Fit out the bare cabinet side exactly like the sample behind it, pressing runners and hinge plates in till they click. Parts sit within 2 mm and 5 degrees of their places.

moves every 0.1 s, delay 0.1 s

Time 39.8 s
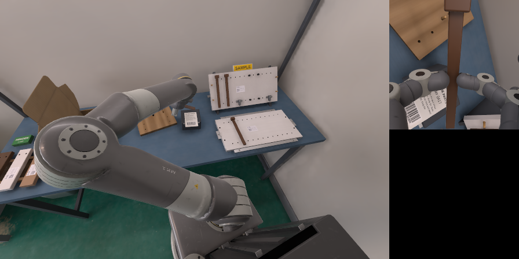C553 R479640406479580557525448582009t500481658i530598676m500513659r470602674e453554282 E477553

R543508499498518505500
R544508499498518505500
R544507499498517505500
R544506498498517505500
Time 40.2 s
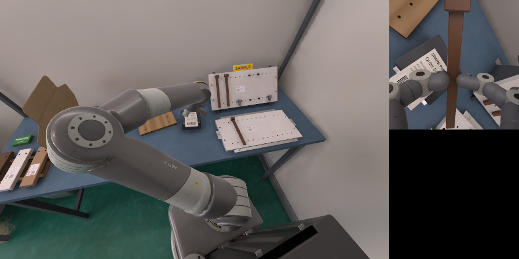C553 R499643406488580559550453573009t500481658i530598676m500513659r470602674e453554289 E477553

R544506497498517505500e501505521
R542507495497517505500e502505522
R540509493494517504500
R538511490492516504500
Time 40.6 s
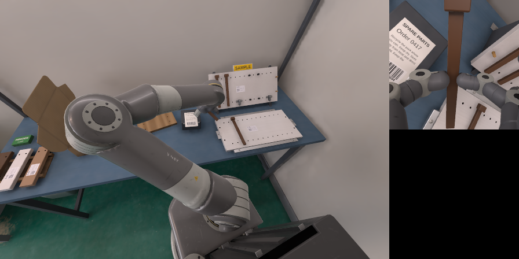C553 R518646404497581558571461559009t500481658i530598676m500513659r470602674e455555298 E477553

R534513489490514504500
R530514488488513503500t500518488m500475485
R528515487487513502500
R525517486487512502500
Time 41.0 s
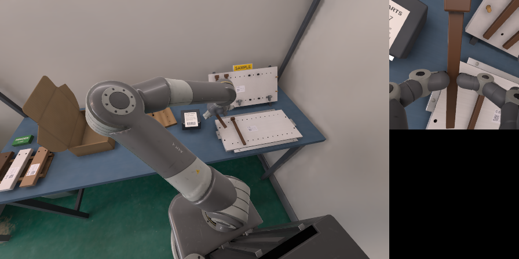C553 R534652399503589545585474546009t500482658i530598676m500513659r470602674e459556310 E477553

R523518486486511502500
R523519486485512501500
R523519486485512500500
R521522486486511500500e506522531
